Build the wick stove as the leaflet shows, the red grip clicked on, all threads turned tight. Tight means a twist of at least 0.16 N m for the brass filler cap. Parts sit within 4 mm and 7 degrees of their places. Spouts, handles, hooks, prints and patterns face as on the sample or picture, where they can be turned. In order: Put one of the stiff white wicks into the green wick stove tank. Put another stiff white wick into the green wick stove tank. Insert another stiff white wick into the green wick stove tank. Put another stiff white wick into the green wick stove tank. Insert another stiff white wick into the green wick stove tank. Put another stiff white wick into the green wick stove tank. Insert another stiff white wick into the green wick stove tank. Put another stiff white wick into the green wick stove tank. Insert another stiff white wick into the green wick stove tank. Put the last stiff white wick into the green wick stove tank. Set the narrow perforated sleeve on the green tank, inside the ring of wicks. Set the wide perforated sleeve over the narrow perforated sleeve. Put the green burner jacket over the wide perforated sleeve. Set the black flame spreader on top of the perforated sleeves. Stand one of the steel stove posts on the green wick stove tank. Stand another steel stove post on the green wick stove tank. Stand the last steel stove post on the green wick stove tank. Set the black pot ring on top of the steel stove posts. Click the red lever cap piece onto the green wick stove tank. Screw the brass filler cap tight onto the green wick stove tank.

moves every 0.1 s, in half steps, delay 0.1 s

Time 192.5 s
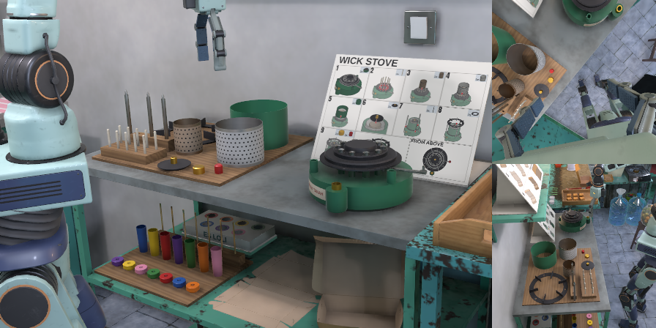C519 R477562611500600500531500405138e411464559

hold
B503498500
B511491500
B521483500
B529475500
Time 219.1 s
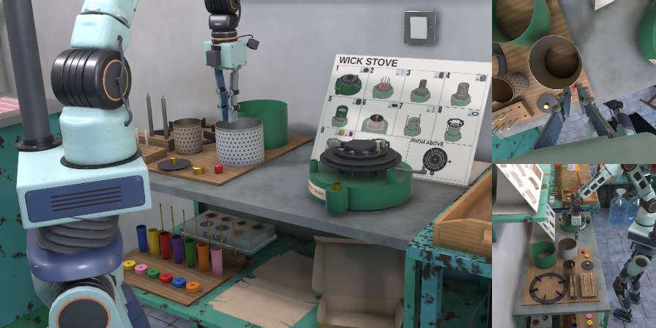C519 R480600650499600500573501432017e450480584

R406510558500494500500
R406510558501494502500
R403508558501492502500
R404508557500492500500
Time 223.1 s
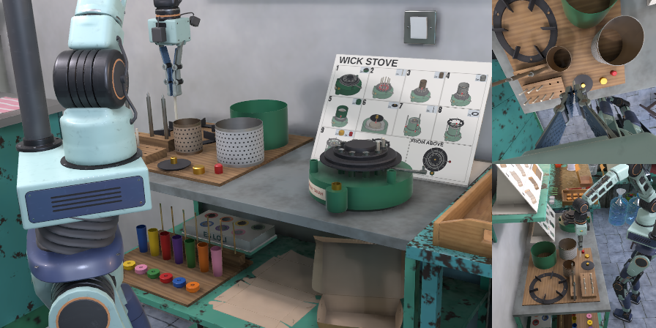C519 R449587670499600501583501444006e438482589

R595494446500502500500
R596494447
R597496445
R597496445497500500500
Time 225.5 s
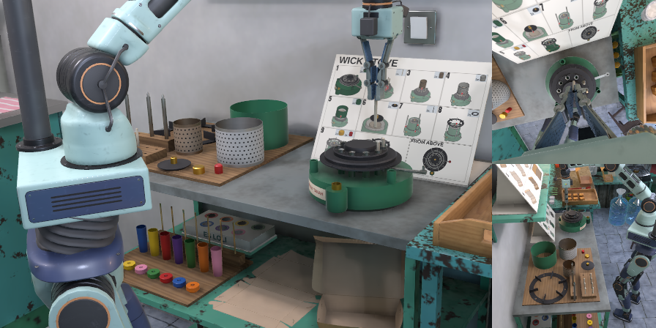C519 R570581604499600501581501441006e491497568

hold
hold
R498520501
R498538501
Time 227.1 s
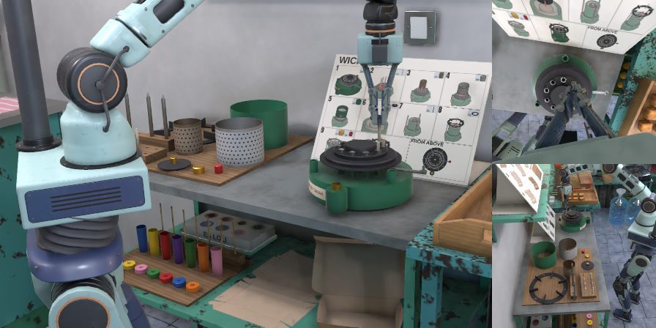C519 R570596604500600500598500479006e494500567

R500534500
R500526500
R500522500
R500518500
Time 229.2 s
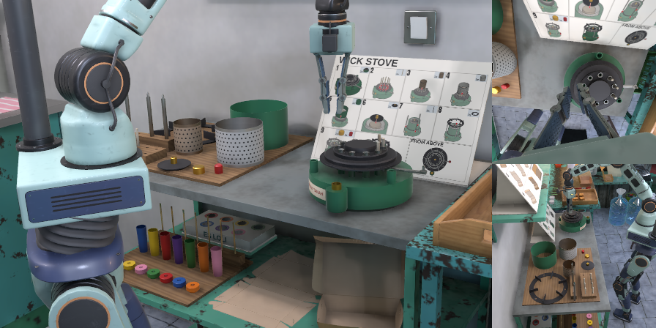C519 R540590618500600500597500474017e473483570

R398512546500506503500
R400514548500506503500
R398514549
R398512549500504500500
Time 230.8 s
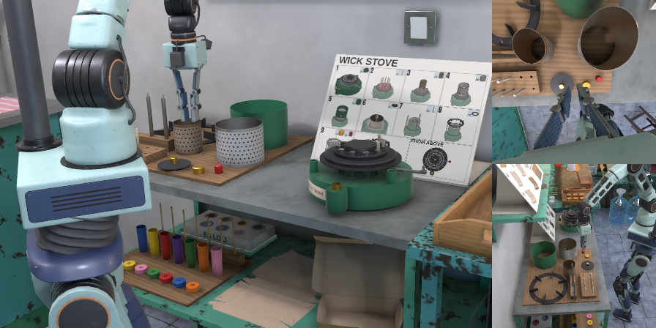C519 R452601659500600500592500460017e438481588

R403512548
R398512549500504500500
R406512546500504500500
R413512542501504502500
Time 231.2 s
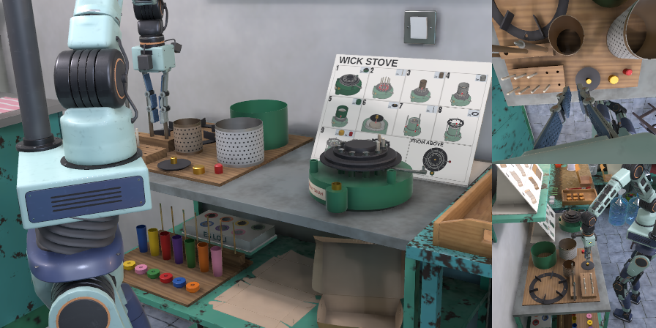C519 R430604669500600499590500457017e430487596

R428508535501504502500
R448506524
R472502513503502500500
R493502503
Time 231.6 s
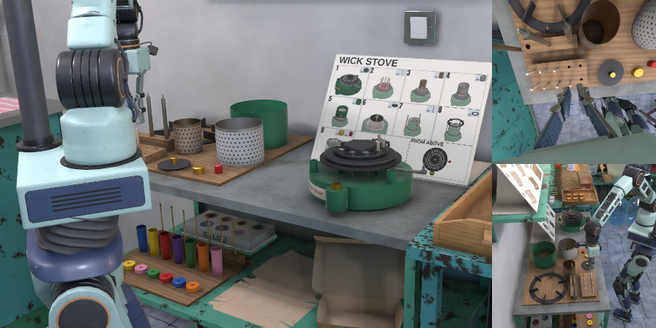C519 R417605675500600499589500455017e425491600

R500500500501500502500
hold
R500504500
R500522500
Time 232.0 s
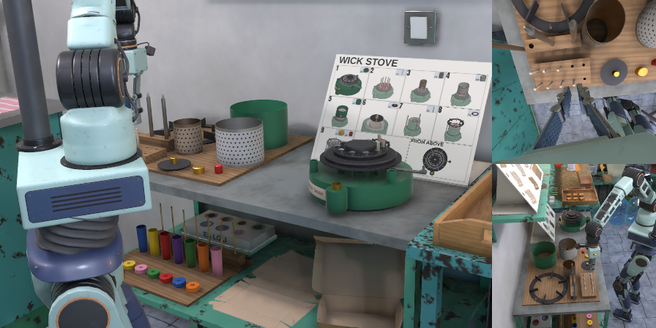C519 R416606676499600500589501455017e424491600

R500540500
R500546500
R500540500
R500522500
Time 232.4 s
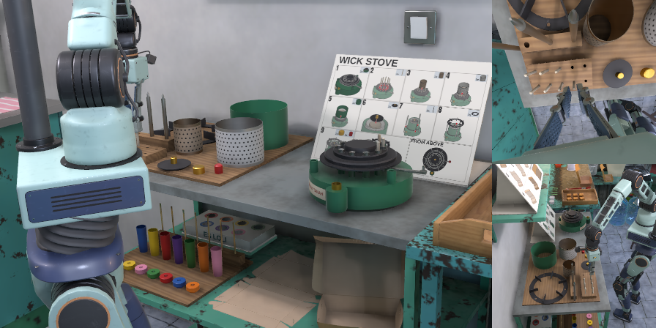C519 R416613676499600499589501455017e424494602

hold
R500500500
R500500500500500500483
hold
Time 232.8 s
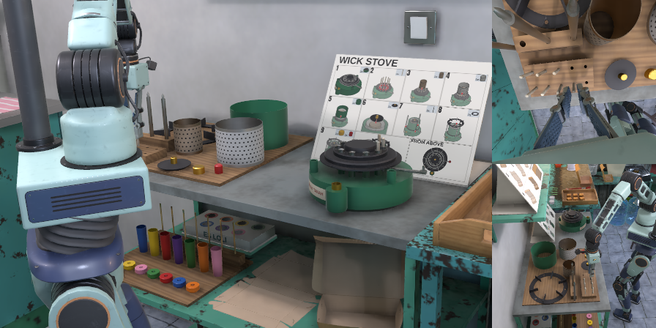C519 R416616676499600500589501455017e424495603

hold
hold
hold
hold
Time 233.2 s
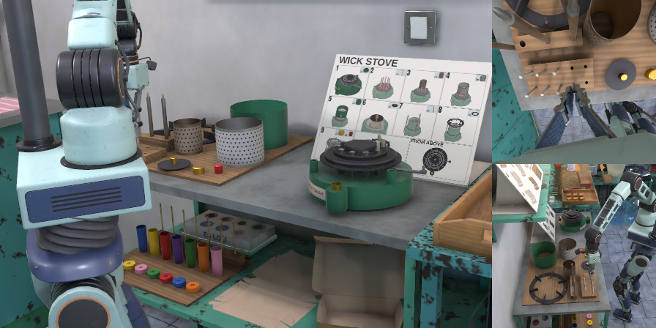C519 R416616676499600500589501455006e424495603

R500494500
R500468500
R502436499
R506408495
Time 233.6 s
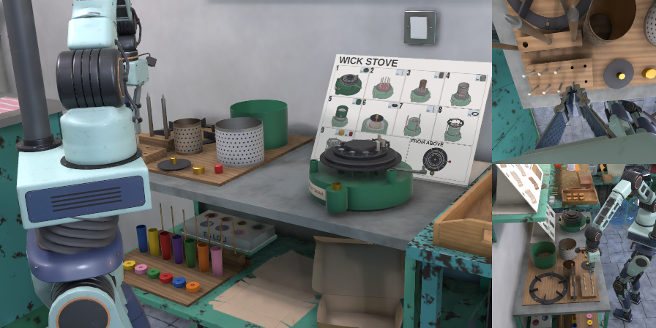C519 R416611676499600500589501455005e424494602

R516398492
R545416479498498501500
R576442467
R594470457498498501500
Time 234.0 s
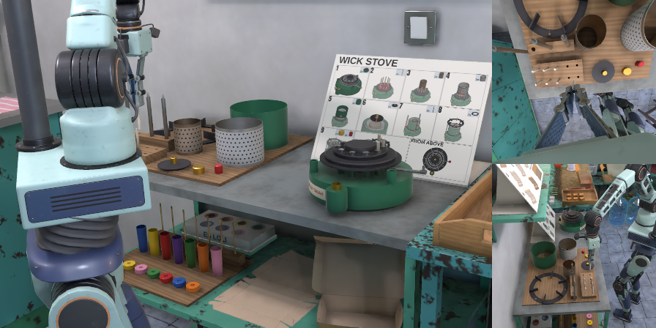C519 R425591672499600500590501456005e429483591

R600486455
R603494452499498498500
R603494452
R603494452499498498500
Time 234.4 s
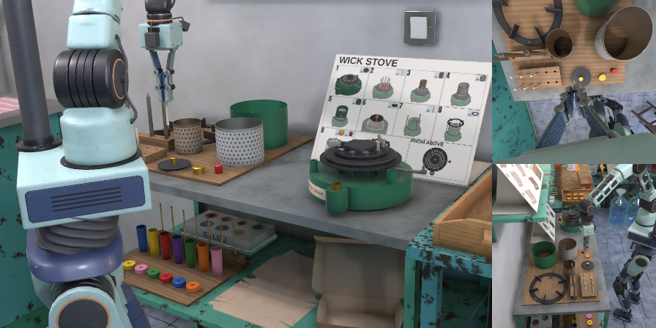C519 R444589663499600500590501457005e435479585

R602494454
R603494452500498500500
R602492454500498500500
R603492452499498498500e525496483
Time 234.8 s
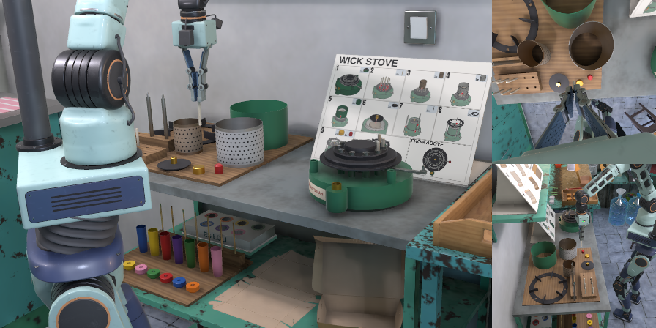C519 R470587652498600500591501458005e445475578

R601494457499498498500
R598494456
R603492452500498500500
R602492454
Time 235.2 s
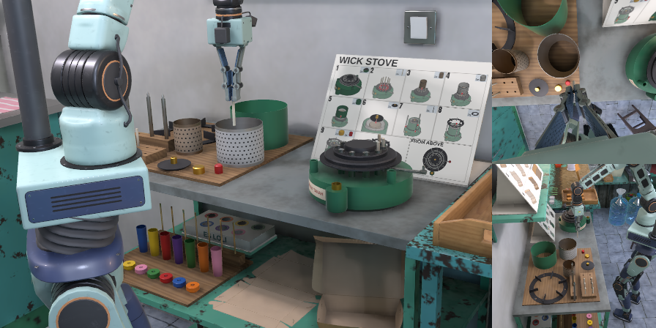C519 R489586643499600500591501459005e449475575

R604494454500498497500
R603494455
R600494455499498498500
R603492452500498500500
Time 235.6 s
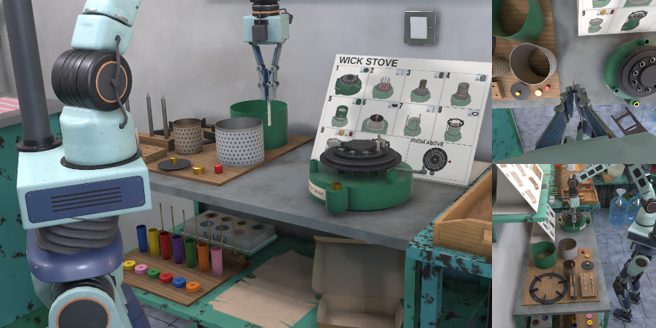C519 R512584634499600500592501461005e458477573

R602494454500498500500
R602492454
R603492452499498498500
R601494457
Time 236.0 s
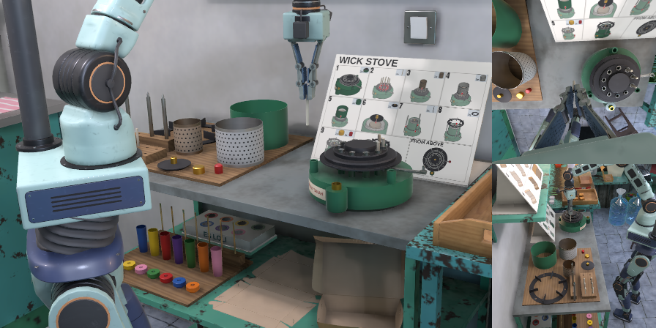C519 R534582623499600500592501462005e468481572

R601494457500498497500
R597494457500496497500
R589492461
R572496468
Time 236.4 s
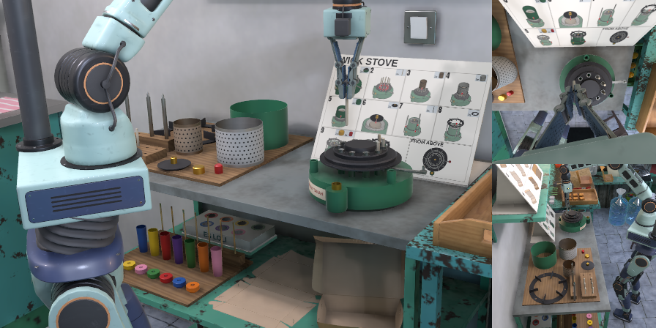C519 R556581614499600500593501464005e481489570

R554498477
R528498487
hold
hold
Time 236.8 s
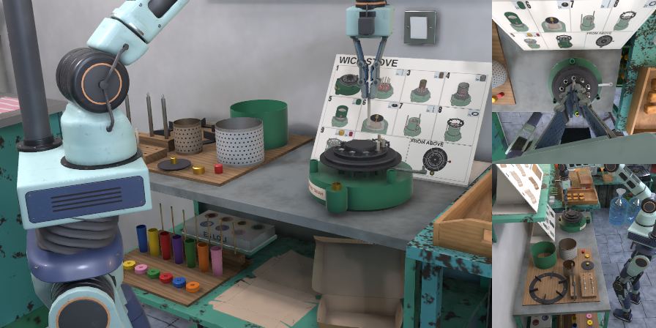C519 R565581610499600500593501464005e488495569

hold
R500520500
R500538500500498503500
R498540501500496503500
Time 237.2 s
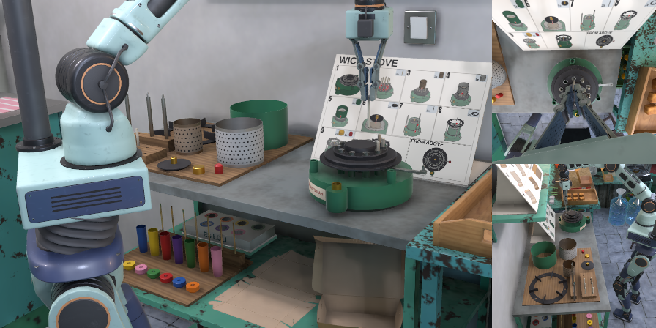C519 R565584610499600500594501465005e489496570

R500532500500492500500
R500522500500480500500
R500516500500470500500
R500512500500466500500
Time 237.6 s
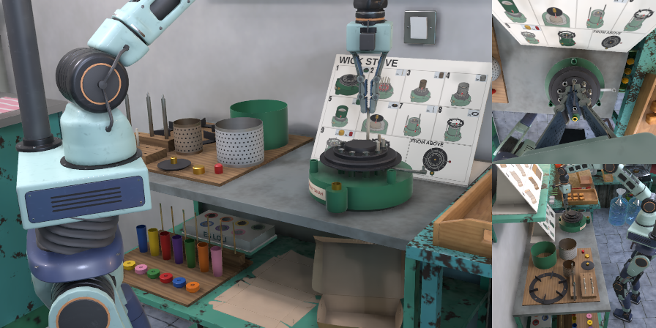C519 R565589610499600500597501475005e490497570

R498508501500464500500
R500512500500466500500
R499520498500468500500
R499530498501482502500e504506505
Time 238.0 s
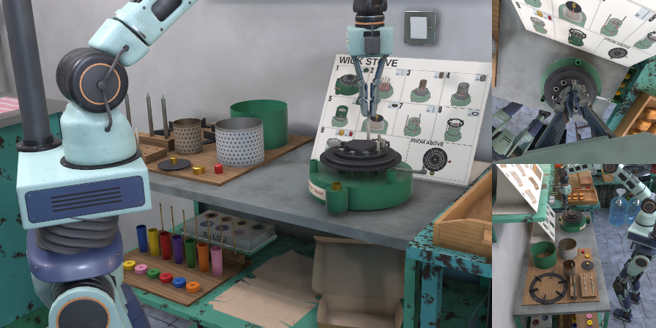C519 R565592610499600500600501503005e491498569

R499536498
R498542501498500501500
R498544501
R499536498
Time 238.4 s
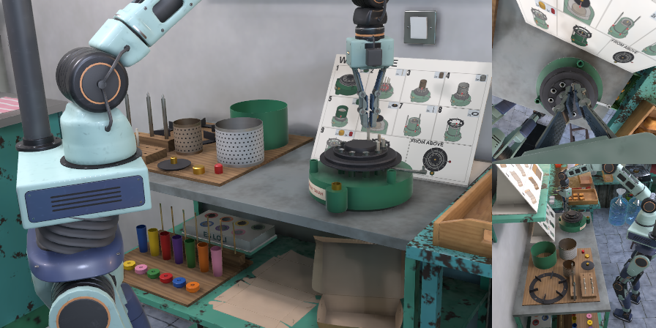C519 R565599610499600500600501506005e492499570

R499526498
R499522498
R499520498
hold
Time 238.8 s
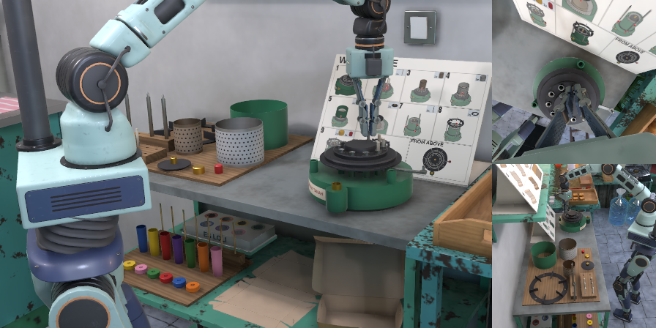C519 R565603610499600500600501506005e493501571

hold
R499506498500500500511
R499504498
hold
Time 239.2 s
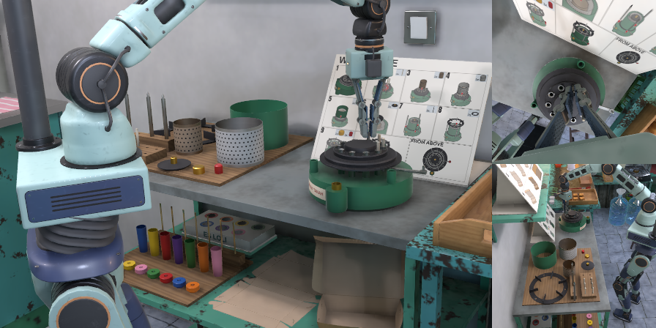C519 R565604610499600500600501506015e493501570

R501494502
R498466501
R494438505
R471426515
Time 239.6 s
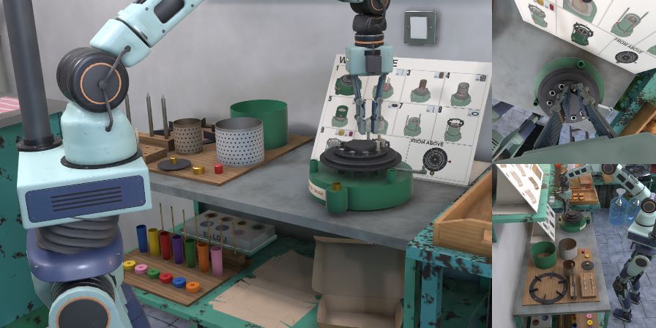C519 R564597610499600500600501506017e491498570

R446432528498498501500
R422462543498496501500
R408494549500496500500
R404510553501494502500
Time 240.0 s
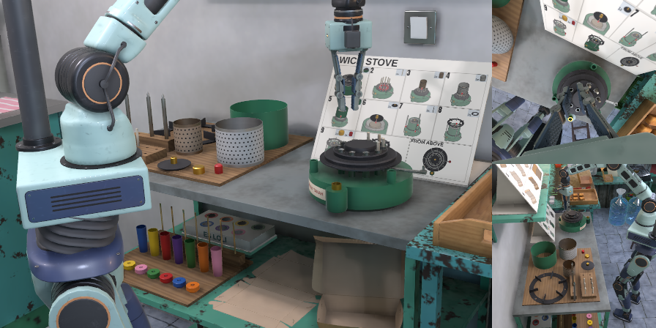C519 R552588617499600500600501508017e484491570

R402512554
R404512553498496501500
R399514553498494501500
R404512553500494500500
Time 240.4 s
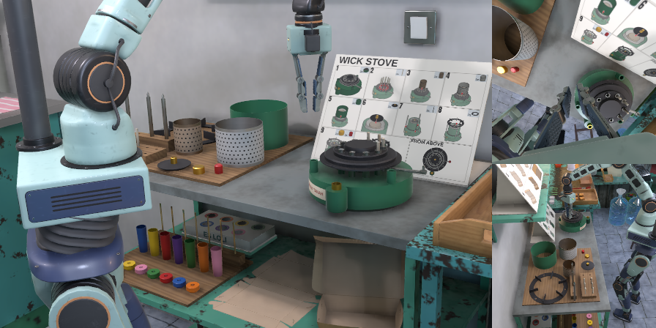C519 R527591630499600499599501512017e471483574

R405512551501496502500
R404512553501496502500
R402514554501494502500
R402512554500494500500
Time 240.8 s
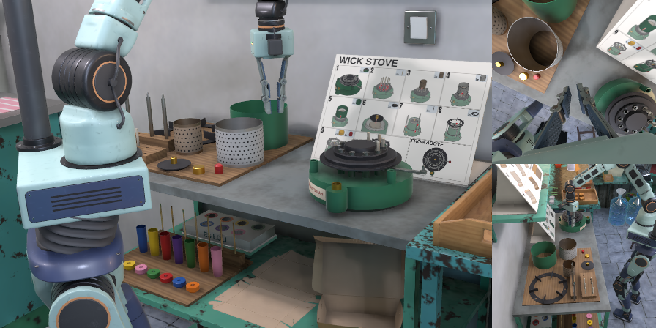C519 R506594641499600500599501516017e463481577

R402512554500496500500
R405512551500496500500
R402514554501494502500
R402514554501494502500
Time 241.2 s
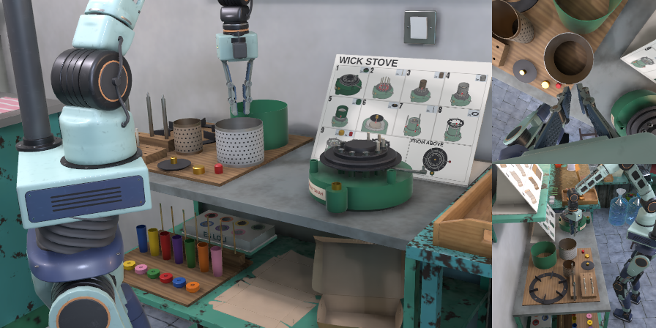C519 R487596651500600500598500519017e457481581

R404512553500496500500e462512533
R402512554500496500500e461514534
R400512555501494502500e464516535
R406512553501494502500
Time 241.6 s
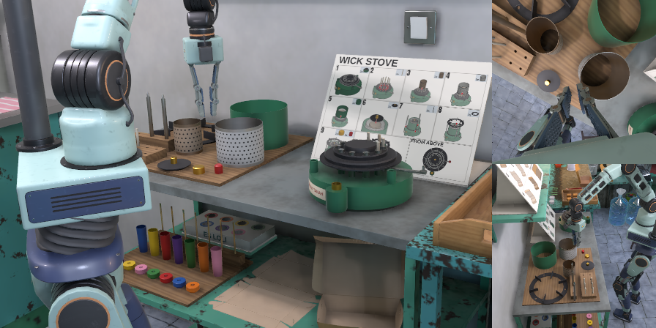C519 R463599664499600500597501523017e447484590

R405512551
R402514554500496500500
R405512554500494500500
R400512555501494502500
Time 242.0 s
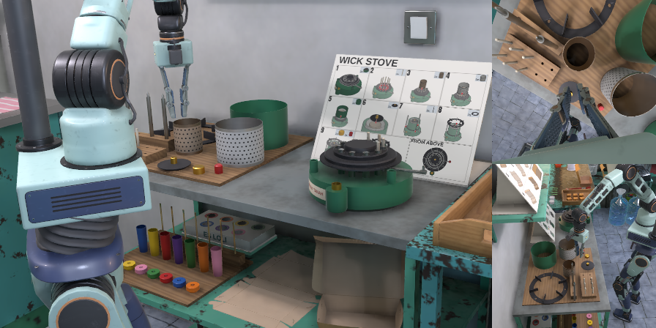C519 R445602674499600499597501526017e441488596

R402512554501494502500
R405512551
R413512548502496499500
R429510540503496500500
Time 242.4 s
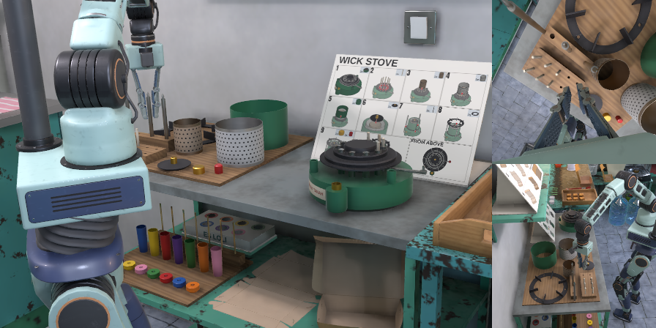C519 R424604685499600499596501529017e433496604

R450506528501496502500
R476502515
R491500505
hold
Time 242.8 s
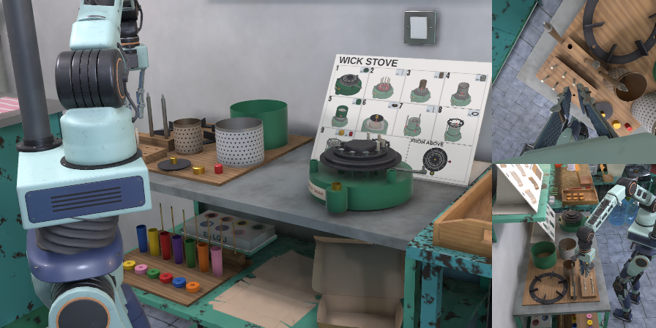C519 R415606690499600499595501531017e427502609

hold
hold
hold
R501524502502500499500
R501544502
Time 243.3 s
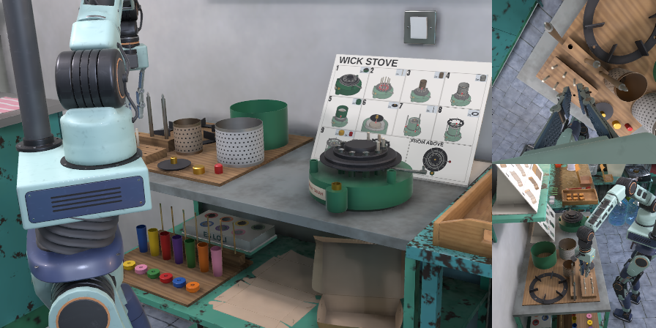C519 R415605690499600500595502531017e427502609

R500550500
R500540500
R500522500
R500506500
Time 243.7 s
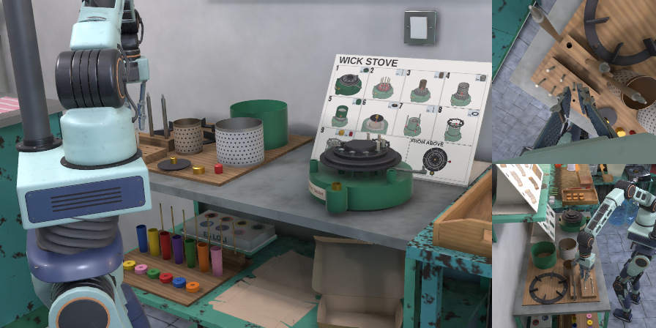C519 R415615690499600500595501531017e427505611

hold
R500500500500502500483
hold
R500500500500500500500
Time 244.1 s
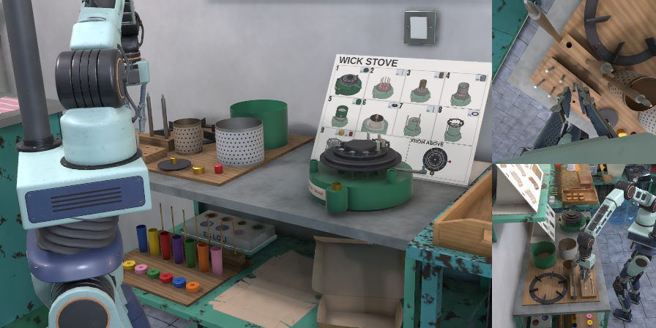C519 R415616690499600500595501531015e427505611

hold
hold
hold
R500494500
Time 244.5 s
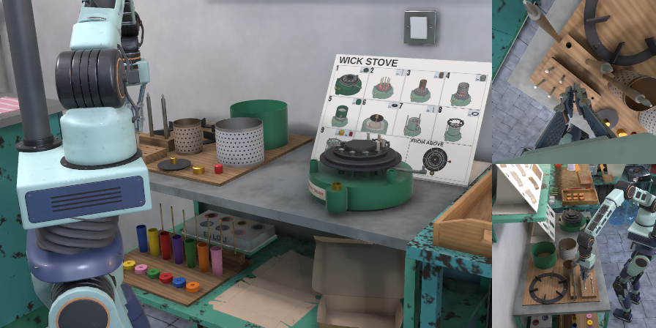C519 R415616690499600500595501531006e427505611

R500468500
R502436499
R506410498
R516400492500504500500
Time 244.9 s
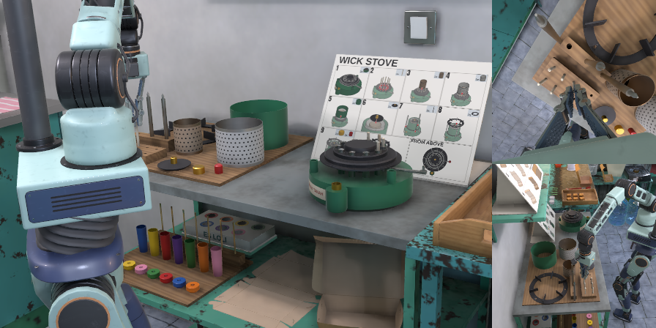C519 R415606689499600501595501531006e427500607

R542418476497510500500
R570442459497516500500
R591468450498520501500
R597484445500524500500
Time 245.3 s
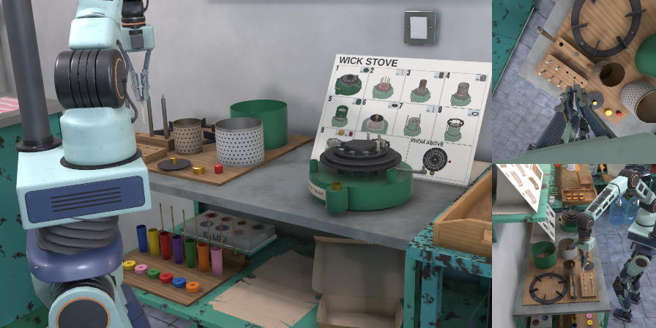C519 R426590684499600500597501523006e433490598

R598494443500524500500
R600494445499524498500
R600494445497522500500e524474465
R595494446498522501500
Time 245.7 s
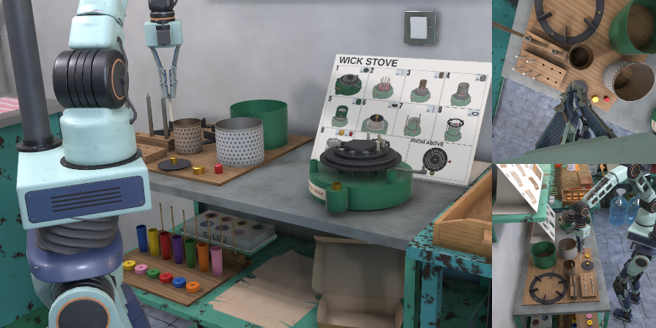C519 R448588672499600501600501505006e440482590

R598492443500524500500
R598492446499522498500
R600494445499522498500
R595494446500522500500
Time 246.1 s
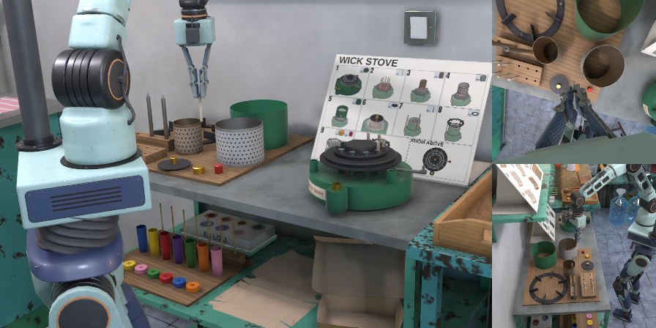C519 R467587662499600501600501490006e444479584

R597492445500524500500
R598492443499524498500
R598494446499522498500
R598494446499522498500
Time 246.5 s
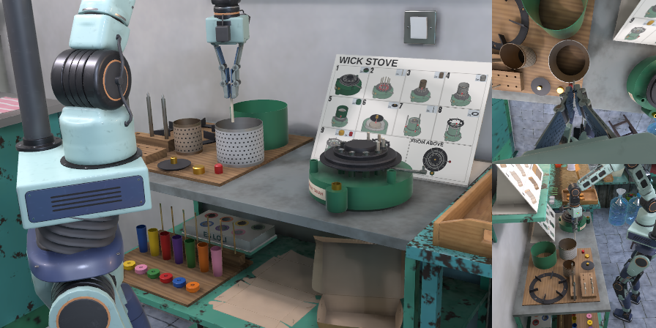C519 R491585648500600501596501471006e452477578

R595492446500522500500
R597492445500524500500
R598494446499524498500
R598494446499522498500
